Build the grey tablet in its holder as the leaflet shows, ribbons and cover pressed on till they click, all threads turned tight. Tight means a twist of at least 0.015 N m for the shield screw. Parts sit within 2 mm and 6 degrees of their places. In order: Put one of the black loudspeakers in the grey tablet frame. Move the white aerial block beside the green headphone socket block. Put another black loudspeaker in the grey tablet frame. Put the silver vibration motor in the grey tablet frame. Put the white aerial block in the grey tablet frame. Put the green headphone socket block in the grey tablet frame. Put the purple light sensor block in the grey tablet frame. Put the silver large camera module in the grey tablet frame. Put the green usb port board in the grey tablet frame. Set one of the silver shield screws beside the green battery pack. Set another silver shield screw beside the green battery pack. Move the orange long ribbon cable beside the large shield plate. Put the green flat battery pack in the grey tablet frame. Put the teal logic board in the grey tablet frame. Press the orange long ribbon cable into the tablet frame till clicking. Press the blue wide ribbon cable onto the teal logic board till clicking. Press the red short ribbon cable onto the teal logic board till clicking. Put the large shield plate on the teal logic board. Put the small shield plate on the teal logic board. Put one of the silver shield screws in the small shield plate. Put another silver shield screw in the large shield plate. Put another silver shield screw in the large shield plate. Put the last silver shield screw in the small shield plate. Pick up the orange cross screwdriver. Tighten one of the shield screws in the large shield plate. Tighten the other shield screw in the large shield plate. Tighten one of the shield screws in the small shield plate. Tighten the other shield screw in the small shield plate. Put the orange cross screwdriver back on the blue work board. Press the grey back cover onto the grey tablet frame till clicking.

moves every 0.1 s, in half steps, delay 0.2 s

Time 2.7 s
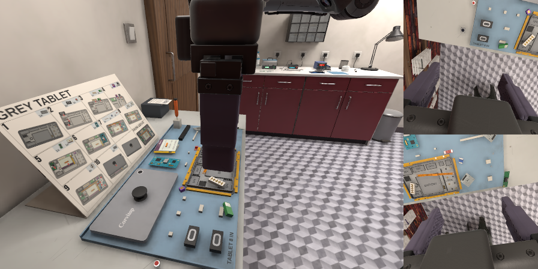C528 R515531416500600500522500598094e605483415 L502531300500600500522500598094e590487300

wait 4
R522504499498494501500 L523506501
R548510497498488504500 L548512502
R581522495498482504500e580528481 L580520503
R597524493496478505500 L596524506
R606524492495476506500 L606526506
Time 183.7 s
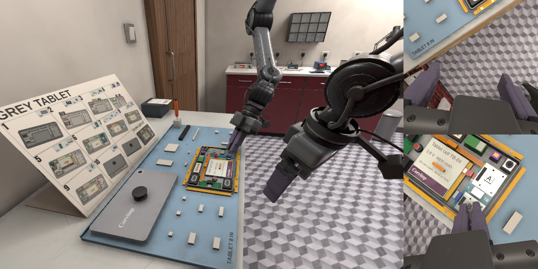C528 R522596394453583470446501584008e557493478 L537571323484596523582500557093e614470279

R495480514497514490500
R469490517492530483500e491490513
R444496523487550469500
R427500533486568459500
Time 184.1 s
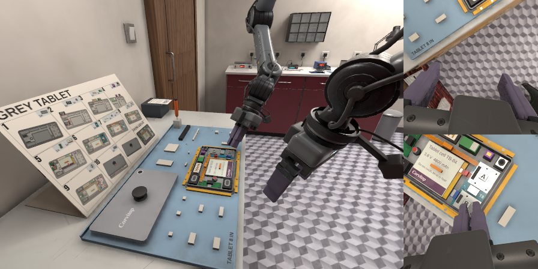C528 R521592396455585472453505588009e558491481 L537571323484596523582500557093e614470279

R419500537488578457500
R419500535490582459500
R421500535495584462500
R419500537499584464500e494536430
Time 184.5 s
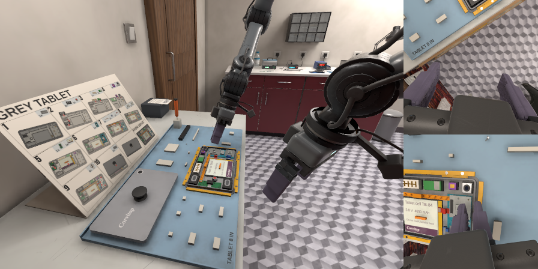C528 R505592403470594483507520598012e556491482 L537571323484596523582500557093e614470279

R419498539503586468500e482538413
R421498537507584471500
R440500529508568477500
R458500520507550485500
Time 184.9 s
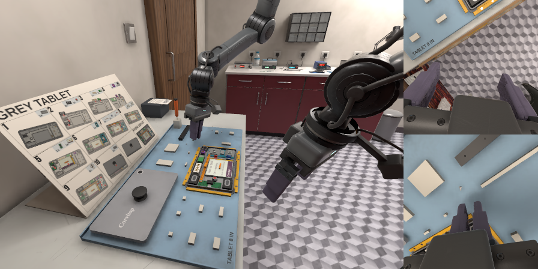C528 R487592412489599497569510572012e555498467 L537571323484596523582500557093e614470279

R477500512505526493500
hold
hold
R498498500500500500500
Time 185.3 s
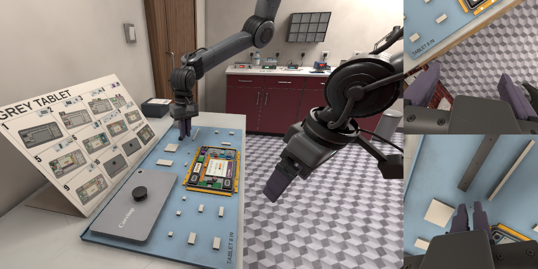C528 R479592415499600503588500547012e550502453 L537571323484596523582500557093e614470279

hold
hold
R500512500500490500500
R498524498500482500500
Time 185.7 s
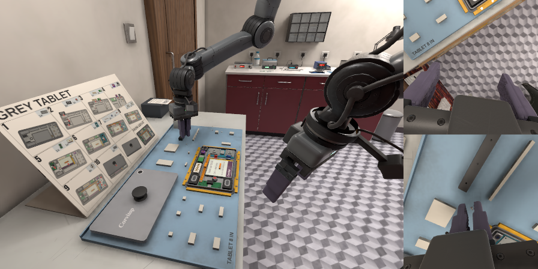C528 R479592415499600503588500547012e550502453 L537571323484596523582500557093e614470279

R496530496500480502500
R496532496500484502500
R500524498500490500500
R500514498
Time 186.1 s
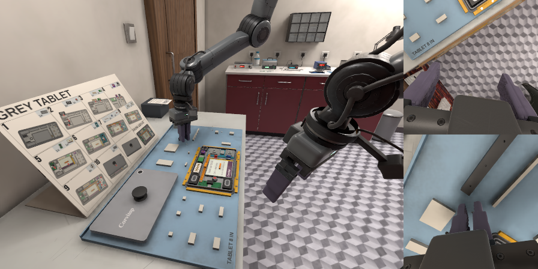C528 R479597415497600503582500558012e547501454 L537571323484596523582500557093e614470279

R500506500
hold
hold
R500500500500500500497
hold
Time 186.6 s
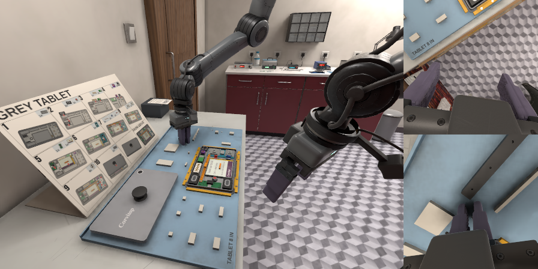C528 R478600415498600503580500560012e544501453 L537571323484596523582500557093e614470279

hold
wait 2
R500500500500500500497
hold
hold
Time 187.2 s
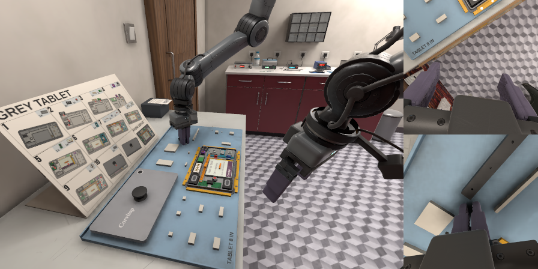C528 R478600415498600503580500560005e544501453 L537571323484596523582500557093e614470279

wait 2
R500484500500500500509
R502470498
R504472496503492506500e510498519
R505480490503482514500e511494533
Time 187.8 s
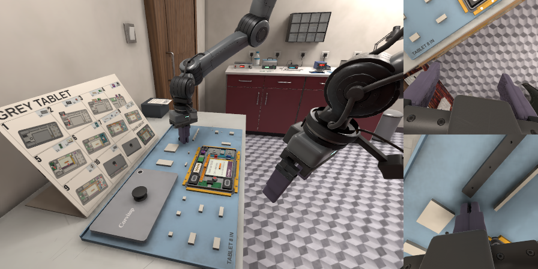C528 R478597415497600503580500560004e545501454 L537571323484596523582500557093e614470279

R512488481510464527500e519490551
R519492468518448539500e515484559
R527500461522442540500e494482549
R525504464526444540500e472484523
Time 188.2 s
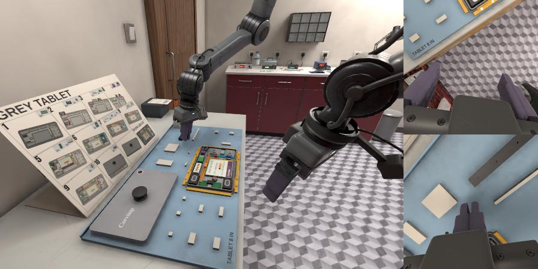C528 R480593411482598507566507575005e548500461 L537571323484596523582500557093e614470279

R521506470527452538500e462492497
R518506476525462530500
R511506485518476520500
R503502494509490509500
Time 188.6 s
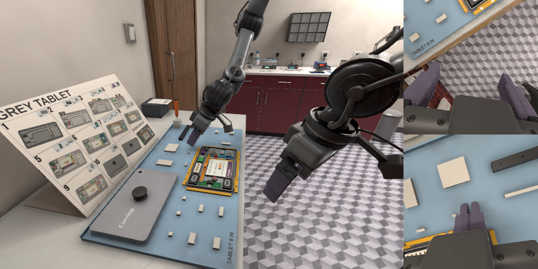C528 R486594404452587511529504595005e544497466 L537571323484596523582500557093e614470279

hold
hold
hold
R500510502
R502516502498500500500
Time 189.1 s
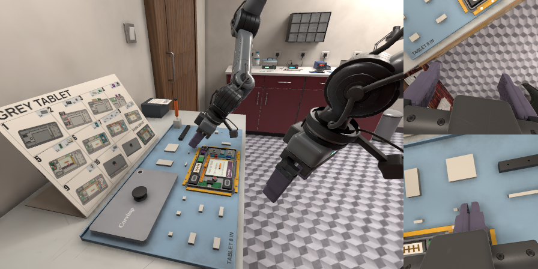C528 R487595402445583512522500598005e540497463 L537571323484596523582500557093e614470279

R506510499
R506502497
R506500497
R506498497
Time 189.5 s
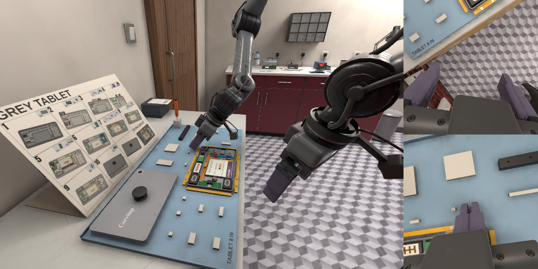C528 R487597403445583512522501598005e540497462 L537571323484596523582500557093e614470279

hold
R502496500
R500486500
R500478500500496500500
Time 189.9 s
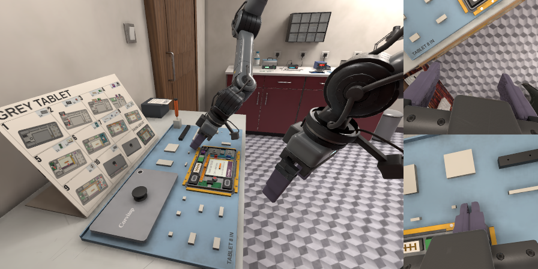C528 R488596402445583512522501598005e541497462 L537571323484596523582500557093e614470279

R508484499500482500500
R518492496500464498500
R528496494498444502500e484470550
R537496489496430504500e479464554
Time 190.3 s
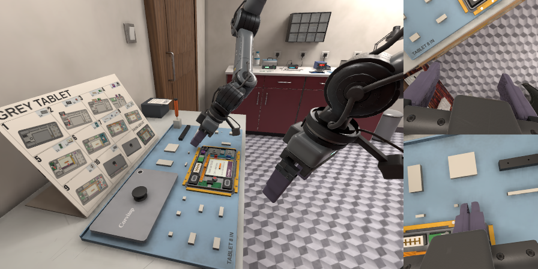C528 R489593402445583508516501599005e540496466 L537571323484596523582500557093e614470279

R541498490499432508500e482470544
R539502490499442512500e489478529
R530506493497464508500
R520510498498486504500
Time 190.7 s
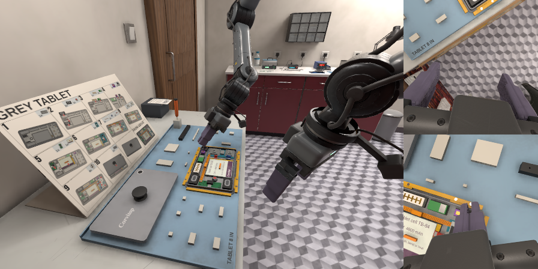C528 R496592400444581481469501595005e536489476 L537571323484596523582500557093e614470279

R510508499500496502500
hold
hold
hold
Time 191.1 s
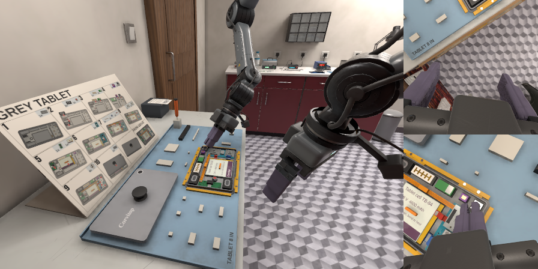C528 R501594399445578471454500589005e537488477 L537571323484596523582500557093e614470279

R500502498493502513505
R502502498488502523500
R506502499491500517500
hold
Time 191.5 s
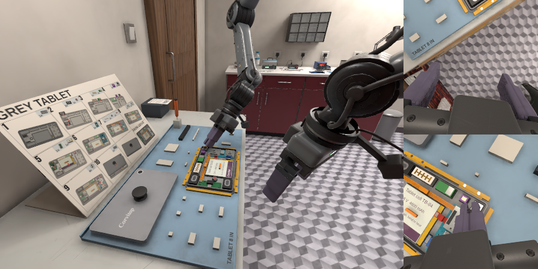C528 R501594399442575470454500589005e538489476 L537571323484596523582500557093e614470279

hold
hold
hold
hold
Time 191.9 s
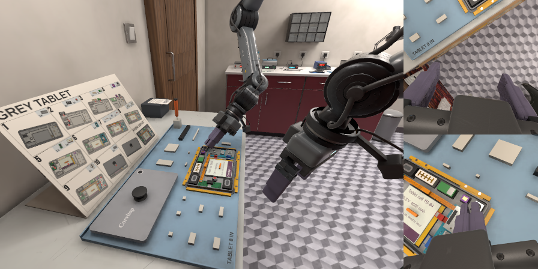C528 R501594399436570467454500589004e540491475 L537571323484596523582500557093e614470279

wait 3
R500504500
R500506500
hold
hold
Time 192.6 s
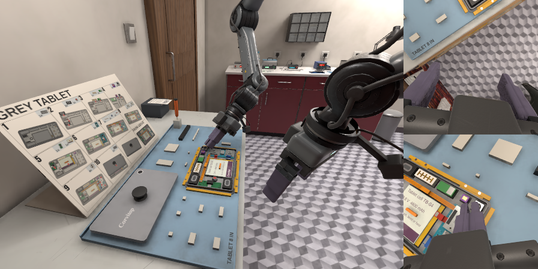C528 R501595399436570467454500589004e540491475 L537571323484596523582500557093e614470279

hold
R500502500
R500502500500500500510
R500502500500500500505
hold
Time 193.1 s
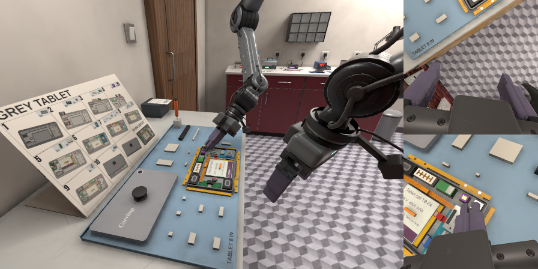C528 R501595399436570467454500589005e540492474 L537571323484596523582500557093e614470279

hold
hold
hold
hold
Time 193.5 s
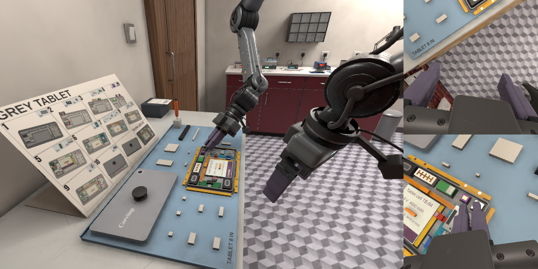C528 R501595399436570467454500589009e540492474 L537571323484596523582500557093e614470279

R510490505
R519480512500500500504
R520480524502500498500e499484528
R516484539504500496500e495478535
R518488569505498491500e501462554
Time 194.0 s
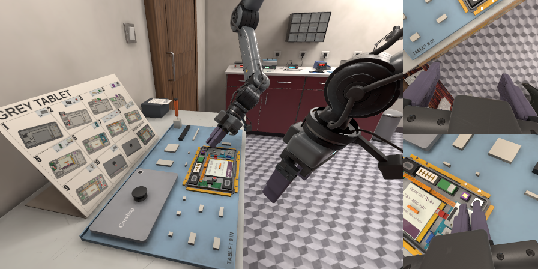C528 R503593400436570467454500589009e541491476 L537571323484596523582500557093e614470279

R531494598507496485500e506448572
R536498611509496483500e509440574
R534498607509496483500e512440567
R528496588507498485500e517450553
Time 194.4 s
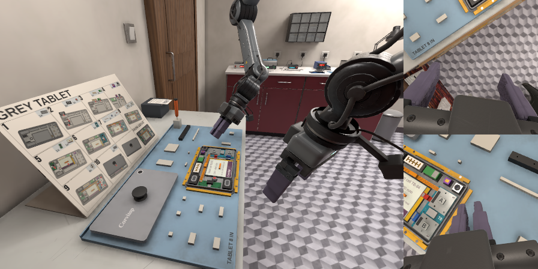C528 R508590415442575469453500588013e541483488 L537571323484596523582500557093e614470279

R520496563505498490500e526466540
R511498531e522482522
hold
hold
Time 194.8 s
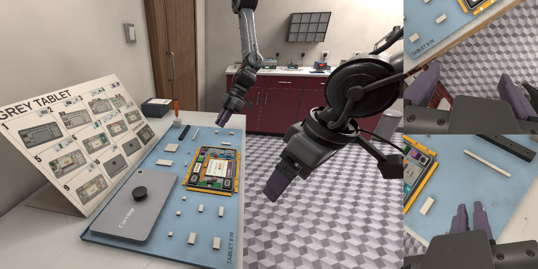C528 R514590435451583472451500587013e545472500 L537571323484596523582500557093e614470279

hold
R500512502500504500500
R500524502500506500500
R502532498500506500500
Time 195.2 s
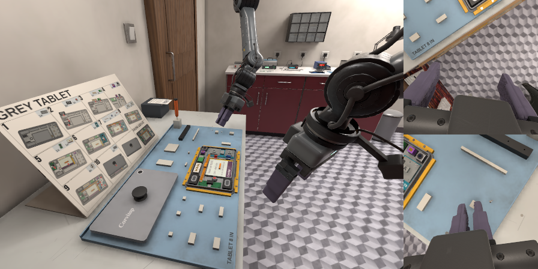C528 R515590436451583472451500587013e546471501 L537571323484596523582500557093e614470279

R500532500
R500524500500502500500
R500514500
R500506500
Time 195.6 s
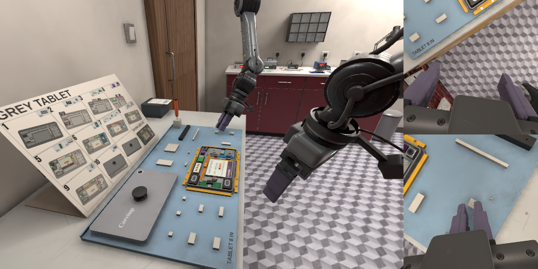C528 R515596436450583474454500589013e547476497 L537571323484596523582500557093e614470279

hold
hold
R500504500500500500497
R502506502
hold
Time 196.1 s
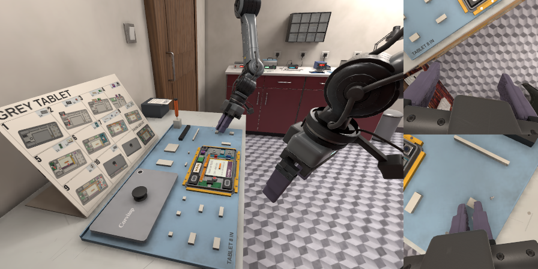C528 R515597436450583474455500589013e547477496 L537571323484596523582500557093e614470279

R502506498502500498497
hold
R502504496
hold
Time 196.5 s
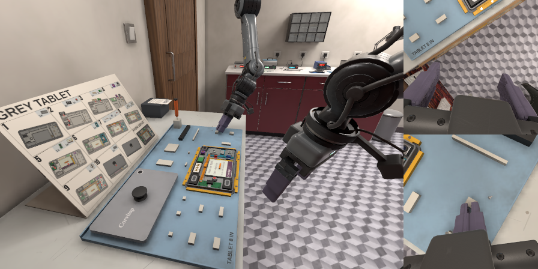C528 R515598437450583475455499589004e547477496 L537571323484596523582500557093e614470279

R502504496498500498497
hold
hold
R510490499500500500509
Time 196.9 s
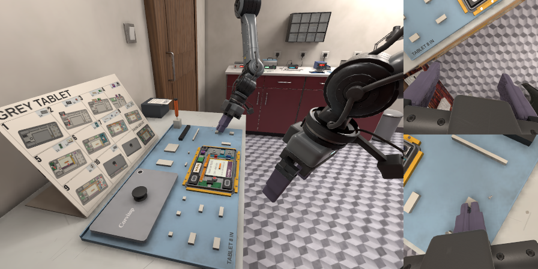C528 R515598437450583475455500589004e547477496 L537571323484596523582500557093e614470279

R514478503
R506474501500502500500
R493476491502506502500e496496502
R471480466503520510500e494522478
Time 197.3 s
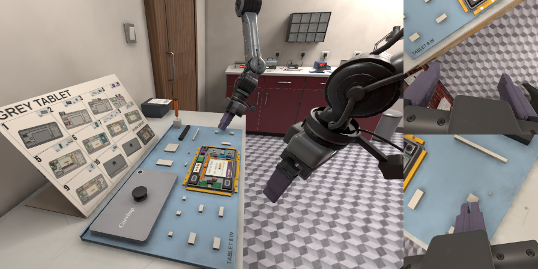C528 R517595437450583475456500590003e548475498 L537571323484596523582500557093e614470279

R453484446503532516500e498550452
R444492431502540522509e501572424
R435498425500544526500e503584397
R435500421499546528500e507584375
